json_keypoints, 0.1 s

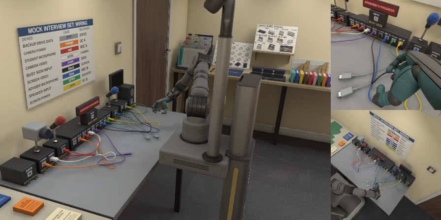R 352 -267 113, -5 53 -85, 100 9 0, 18, tips 13 18 91, 14 61 91, 6 37 62. Base. Camera -257 1344 806, 31 -88 -36, -94 -35 4
{"arm": {"points": [358.1, -330.4, 214.9, 333.3, -268.9, 113.1, 371.4, -265.3, 113.2], "thumb": [13.4, 18.0, 90.8], "index": [13.9, 60.7, 91.5], "middle": [5.6, 36.8, 62.3]}, "base": [0.0, 0.0, 0.000]}

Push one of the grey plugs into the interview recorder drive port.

{"arm": {"points": [381.4, -291.6, 207.1, 340.0, -238.7, 105.8, 375.4, -224.9, 105.8], "thumb": [13.4, 17.8, 90.8], "index": [13.6, 61.1, 91.4], "middle": [5.6, 36.8, 62.1]}, "base": [-0.2, -0.1, 0.000]}
